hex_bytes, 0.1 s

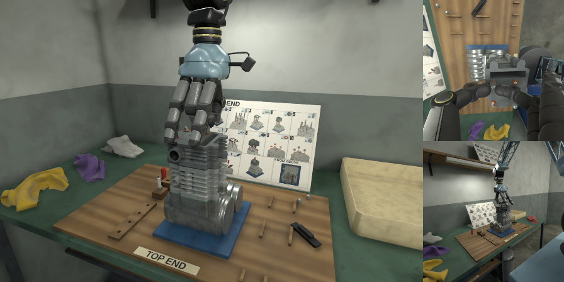R -13 159 521, -2 100 -6, -43 -7 -90, 6, tips 0 -17 158, 30 108 170, 0 12 160, -30 101 174. Base. Camera 442, 0 35 94, 100 1 0

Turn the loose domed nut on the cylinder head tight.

80080080080781D637EEB8007E57FF800800800800810804800800800800800800
